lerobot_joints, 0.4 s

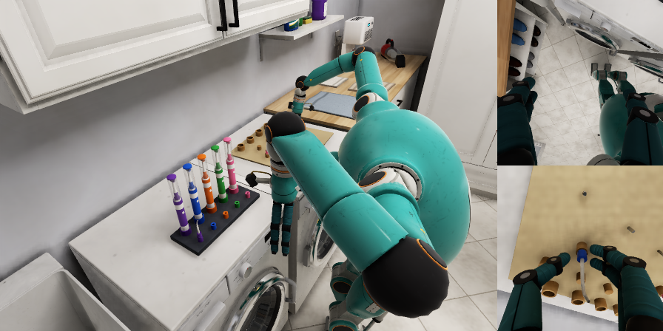R joints 55 112 -74 91 -60 50 58, 366 -616 49, 20 4 -98, -30 95 -2, 29, tips 0 -24 145, 12 22 146, -12 22 146. L joints 69 112 -19 136 -49 100 -34, 246 312 277, 0 1 -100, 0 -100 -1, 126, tips 0 75 145, 12 -74 147, -12 -74 147. Torso joints 466. Base. Camera 161 804 772, 26 -79 -55, -96 -26 -7
{"right_j1.pos": 54.6, "right_j2.pos": 112.3, "right_j3.pos": -74.1, "right_j4.pos": 90.6, "right_j5.pos": -60.3, "right_j6.pos": 49.7, "right_j7.pos": 57.7, "right_grip.pos": 23, "right_thumb_x.pos": 0.0, "right_thumb_y.pos": -23.6, "right_thumb_z.pos": 145.1, "right_index_x.pos": 11.5, "right_index_y.pos": 22.2, "right_index_z.pos": 146.3, "right_middle_x.pos": -11.5, "right_middle_y.pos": 22.3, "right_middle_z.pos": 146.3, "left_j1.pos": 69.1, "left_j2.pos": 111.9, "left_j3.pos": -19.4, "left_j4.pos": 135.8, "left_j5.pos": -49.5, "left_j6.pos": 99.9, "left_j7.pos": -34.2, "left_grip.pos": 100, "left_thumb_x.pos": 0.0, "left_thumb_y.pos": 75.1, "left_thumb_z.pos": 145.4, "left_index_x.pos": 11.5, "left_index_y.pos": -74.1, "left_index_z.pos": 146.5, "left_middle_x.pos": -11.5, "left_middle_y.pos": -74.1, "left_middle_z.pos": 146.5, "t1.pos": 465.5, "forward.pos": 0.0, "left.pos": 0.0, "turn_left.pos": 0.0}

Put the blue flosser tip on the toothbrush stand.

{"right_j1.pos": 54.4, "right_j2.pos": 111.8, "right_j3.pos": -74.1, "right_j4.pos": 90.2, "right_j5.pos": -60.5, "right_j6.pos": 49.4, "right_j7.pos": 57.7, "right_grip.pos": 17, "right_thumb_x.pos": 0.0, "right_thumb_y.pos": -17.5, "right_thumb_z.pos": 145.8, "right_index_x.pos": 11.5, "right_index_y.pos": 16.3, "right_index_z.pos": 146.9, "right_middle_x.pos": -11.5, "right_middle_y.pos": 18.3, "right_middle_z.pos": 147.3, "left_j1.pos": 69.1, "left_j2.pos": 111.9, "left_j3.pos": -19.4, "left_j4.pos": 135.8, "left_j5.pos": -49.5, "left_j6.pos": 99.9, "left_j7.pos": -34.2, "left_grip.pos": 100, "left_thumb_x.pos": 0.0, "left_thumb_y.pos": 75.2, "left_thumb_z.pos": 145.4, "left_index_x.pos": 11.5, "left_index_y.pos": -74.1, "left_index_z.pos": 146.5, "left_middle_x.pos": -11.5, "left_middle_y.pos": -74.1, "left_middle_z.pos": 146.5, "t1.pos": 465.5, "forward.pos": 0.1, "left.pos": 0.1, "turn_left.pos": 0.0}
